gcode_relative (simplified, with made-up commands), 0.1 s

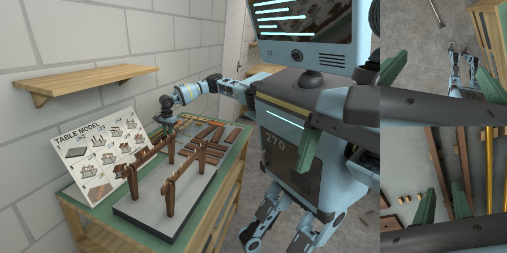R 353 -616 58, -1 0 -100, 63 -78 0, 26. L 400 318 440, 0 0 -100, 0 -100 0, 110. Base. Camera 662 416 621, -37 -83 -43, -92 40 1

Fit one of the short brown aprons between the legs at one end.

T1 G91 G1 X-0.4 Y0.7 Z-8.3 A0.1 B-0.5 C0.0 S26.1
